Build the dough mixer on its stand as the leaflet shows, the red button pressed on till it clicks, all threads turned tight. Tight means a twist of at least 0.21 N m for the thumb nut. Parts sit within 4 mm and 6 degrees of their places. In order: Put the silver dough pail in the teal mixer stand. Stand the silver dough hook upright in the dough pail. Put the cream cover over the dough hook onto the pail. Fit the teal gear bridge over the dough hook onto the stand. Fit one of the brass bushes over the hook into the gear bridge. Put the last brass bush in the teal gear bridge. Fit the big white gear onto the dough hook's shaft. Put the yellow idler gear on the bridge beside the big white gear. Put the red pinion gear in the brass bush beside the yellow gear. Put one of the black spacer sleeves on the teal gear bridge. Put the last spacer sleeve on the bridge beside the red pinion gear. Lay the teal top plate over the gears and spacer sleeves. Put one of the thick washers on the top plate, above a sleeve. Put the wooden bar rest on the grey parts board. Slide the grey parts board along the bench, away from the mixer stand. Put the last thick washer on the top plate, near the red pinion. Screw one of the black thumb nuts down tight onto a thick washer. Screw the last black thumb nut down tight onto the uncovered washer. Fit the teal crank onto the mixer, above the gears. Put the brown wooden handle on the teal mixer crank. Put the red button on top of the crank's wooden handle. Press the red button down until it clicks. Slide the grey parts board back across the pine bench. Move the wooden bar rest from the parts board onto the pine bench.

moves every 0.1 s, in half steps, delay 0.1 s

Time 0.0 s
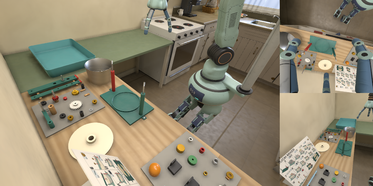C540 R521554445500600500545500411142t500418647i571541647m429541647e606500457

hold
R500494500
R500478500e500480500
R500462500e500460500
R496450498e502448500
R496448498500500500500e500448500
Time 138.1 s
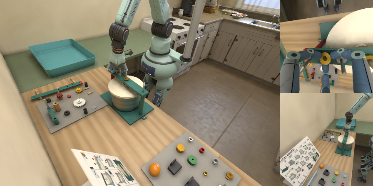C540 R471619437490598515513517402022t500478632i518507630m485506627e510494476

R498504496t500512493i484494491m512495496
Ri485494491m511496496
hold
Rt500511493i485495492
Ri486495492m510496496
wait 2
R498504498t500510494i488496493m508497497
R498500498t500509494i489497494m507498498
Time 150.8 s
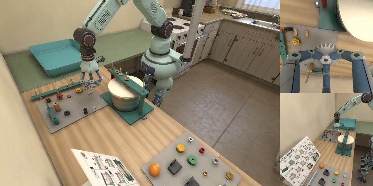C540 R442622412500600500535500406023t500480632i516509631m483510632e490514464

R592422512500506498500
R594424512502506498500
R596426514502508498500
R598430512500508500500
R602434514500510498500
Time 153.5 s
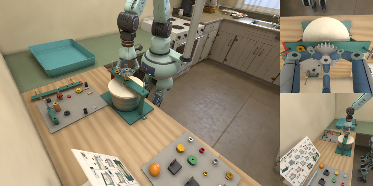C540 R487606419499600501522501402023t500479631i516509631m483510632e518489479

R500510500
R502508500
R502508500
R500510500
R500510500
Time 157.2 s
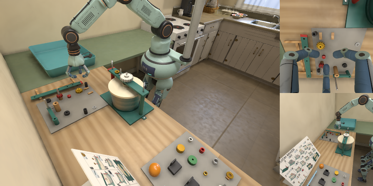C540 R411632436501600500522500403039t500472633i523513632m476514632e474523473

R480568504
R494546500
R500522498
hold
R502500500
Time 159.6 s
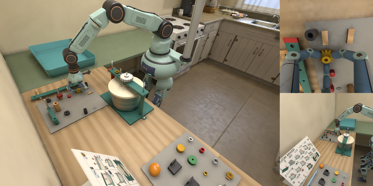C540 R405660438500600500515500401031t500476633i520512632m480512632e464544471

hold
Rt500505500
Rt500504500i496498500m504498500
Ri496498500m504498500
Rt500499500i496498500m502499500
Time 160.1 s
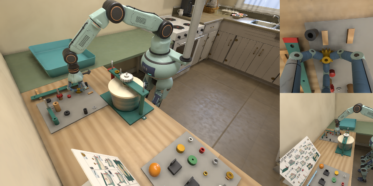C540 R405660438500600500515500401020t500482633i516509633m484509633e464544471

Rt500499499i499500499
Rt500504497i495497496m505497496
Rt500508495i491495493m510494493
Rt500510494i488493491m513493490
R500496500t500509495m512493491
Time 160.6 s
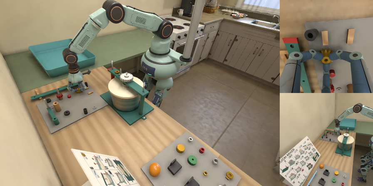C540 R405661438500600500515500401016t500483631i513507631m486508632e464544471

R500488500
R502474500
R504458500
R512440498
R528426496500498500500
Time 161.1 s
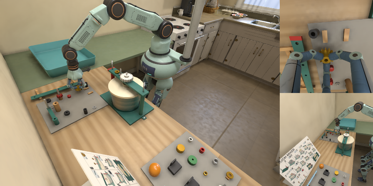C540 R406653438500600500515500401016t500483631i514507631m486509632e466540471

R546414494
R566410494500498498500
R580412492
R586414490502496498500
R588418490
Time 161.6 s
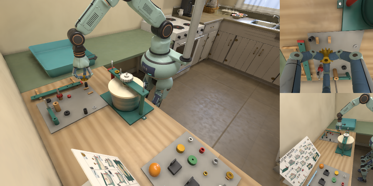C540 R422630436500600500517500401016t500483631i514507631m486509632e478518474

R590420490500498498500
R592422490500498498500
R594422488m511491491
R596426488500496498500
R596428488
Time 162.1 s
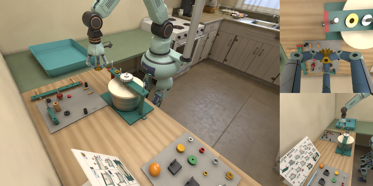C540 R447609433500600500519500402016t500483632i513507631m486508632e499498479

R600430490502498498500
R602436488502496498500
R594462488
R574506492500498498500
R548534494500498498500
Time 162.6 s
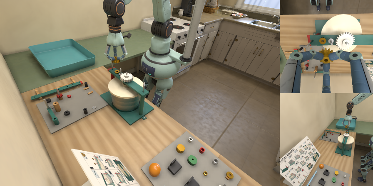C540 R473595431499600500522500402016t500483632i513507631m486508632e517486488

R520538496
R504528498
R500514500
hold
hold
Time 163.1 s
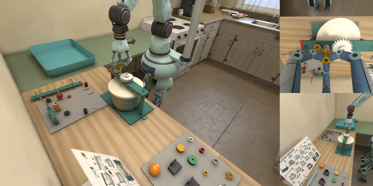C540 R478602430500600500523500403016t500483632i513507631m486508632e517487486

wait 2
R500502500500502500500
R500506500500506500500
R500510500500508500500
R500512500500508500500
R502510500
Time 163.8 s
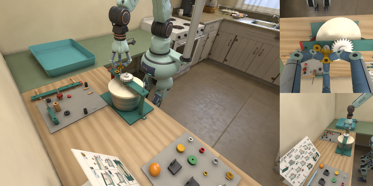C540 R478603430500600500519500402016t500483632i513507631m486508632e517487486

R502508500500502500500
R500508500
R500510500
R500510500
R500510500
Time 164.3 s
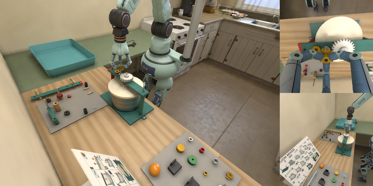C540 R478606430500600500517500401016t500483632i513507631m486508632e516488484

R500512500
R500512500
R500512500
R500510500i489494493m511490491
R500510500
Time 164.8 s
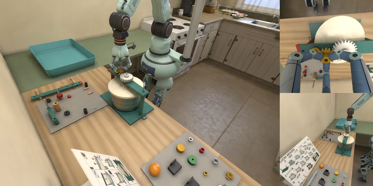C540 R478609430500600500517500401016t500483632i513507631m486508632e515489483

R500508500
R500506500
R500506500
R500508500
R500510500
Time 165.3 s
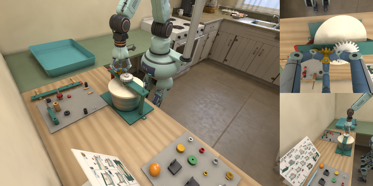C540 R478611430500600500517500401016t500483632i513507631m485508632e514490482

R500512500
R500512500
R500508500
hold
hold
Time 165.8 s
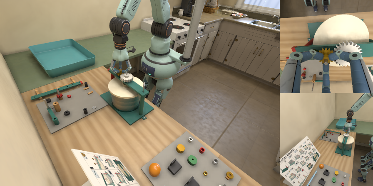C540 R478614430500600500517500401016t500483632i513507631m485507632e513491480

Rt500507496i493495495m509493493
R500498500t500502499i497498499m503498498
Rt500499500i501500500m499500500
R500494500t500497500i503502500m497502500
R500482500t500495500i504503500m496502500
R496468498t500493500i507504500m495504500
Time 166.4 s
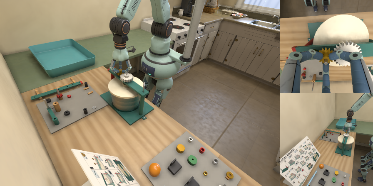C540 R478613430500600500517500401020t500481632i514508632m483508632e513490481

R476462486498500502500t500495500
R452468472496500506500t500498500m498502500
R424490456496500506500
R402516444494498506500
R394536440492498508500
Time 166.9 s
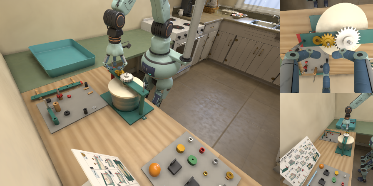C540 R468606424497600498517498401032t500476632i521512632m479512632e511491480

R400548442492500508500
R422560454494500508500
R446568468494500506500
R470560484496500504500
R490544494
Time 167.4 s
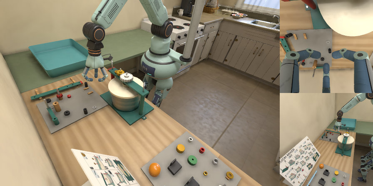C540 R444619411492599493518494402032t500476632i521512632m479512632e496506467

R500522498
R502508500
hold
hold
hold
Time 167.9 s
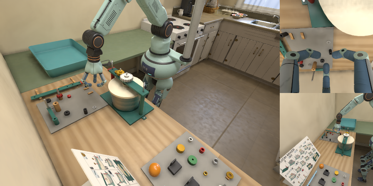C540 R443625410491599492518494402032t500476632i521512632m479512632e494510465

B500498500
B500494500
B500488500
B500481500
B501475500
B501471500
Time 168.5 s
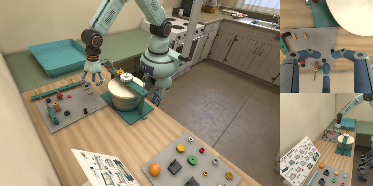C540 R440625413491599492518494402032t500476632i521512632m479512632e491509469

B501469501
B500466501
B500466500
B501467500
B501469500
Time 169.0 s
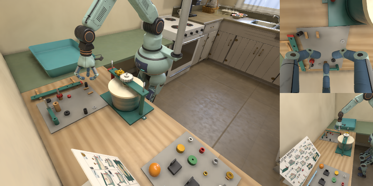C540 R428625426491599492518494402032t500476632i521512632m479512632e479510481

B501472500
B500477500
B500482501
B500488500
hold
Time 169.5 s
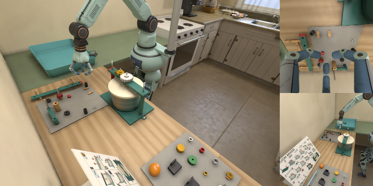C540 R418625436491599492518493402032t500476632i521512632m479512632e469510492

hold
hold
hold
hold
R498484500t500505500i497499500m503499500
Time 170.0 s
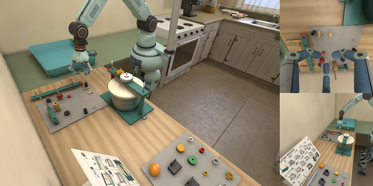C540 R417625437491599492518494402032t500476632i521512632m479512632e468509492

R496468496i496498500m504498500
R478460486
R452466474t500501500i499499500m501499500
R422490456t500503498i495497497m505497497
R400516444t500500499i498499499m502499499
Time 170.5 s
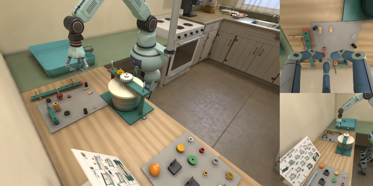C540 R412618434491599492518494402024t500481632i518510632m483510632e467510493

R394536438t500504498i493496496m507496496
R398548440t500500501i499499500m501500500
R418560454t500504499i495497498m505497498
R444568468t500498502i504502503m496502503
R472558482
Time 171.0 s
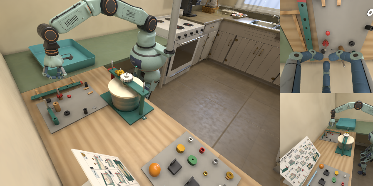C540 R386627419492599493518494402015t500483631i513507630m487507630e451542482

R490544494
R498522500
R498508500
hold
hold
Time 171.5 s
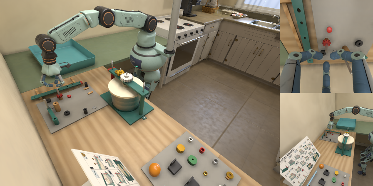C540 R382637417491599492518494402022t500481632i517509632m484509632e449554480

hold
R504516500
R504534500500498498500
R504550498
R502558498
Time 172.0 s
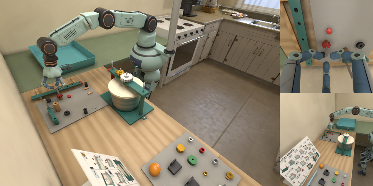C540 R383642417492599492519494402022t500481632i517510632m484509632e448556480

R500552500
R500536500500500500500
R500522500
R500512500
R500506500
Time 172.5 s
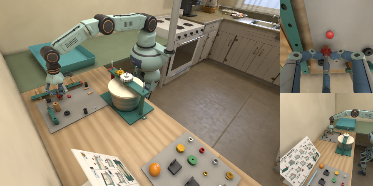C540 R383652417492599492519494402022t500481632i517510632m484509632e448564479

R500502500
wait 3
Rt500506500i496498500m504498500
hold
Ri496498500m504498500
Rt500504500i496498500m504498500
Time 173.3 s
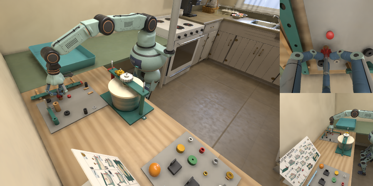C540 R383653417492599492519494402016t500485633i514508632m486508632e448564479

Rt500504500i496498500m504498500
Rt500499500i496497500m504498500
Ri496497500m500499500
Rt500501499i500500499m501499499
Rt500506497i495498496m505497496
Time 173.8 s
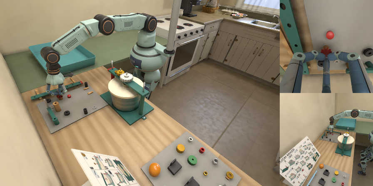C540 R383653417492599492519494402008t500487633i510505633m489506633e447564479

Rt500509495i492496493m509495493
R500496500t500507496
R500488500
R500474500
R502458500
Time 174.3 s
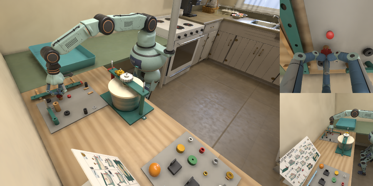C540 R383651417492599492519494402005t500490632i509505632m490506632e448562479

R510438502t500506496i492495494m509495494
R522422504t500507495i490495493m510495493
R540414508t500508495i489494492m511494492
R564412514
R582418518502498498500
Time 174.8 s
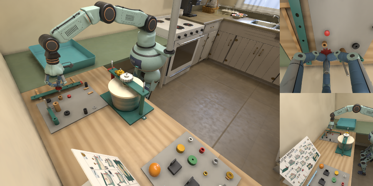C540 R388634418492599492519493402005t500490632i509505632m491506631e451545480

R592426520t500508494i488494491
R598434520
R602436522
R602440522500498500500
R604442522
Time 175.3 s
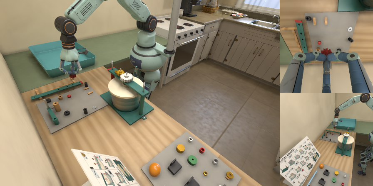C540 R413615423492599492520494402005t500490632i509505632m491506632e467514488

R604446522502498498500
R604448522
R606450522
R608452524
R610458524
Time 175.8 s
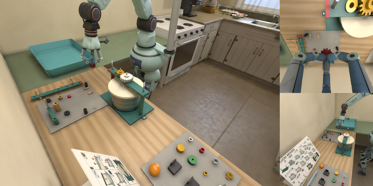C540 R444599430492599492521494403005t500490632i509505632m491506632e489493502

R612466522500498498500
R600490520
R574524516502498498500
R544544508
R518544502
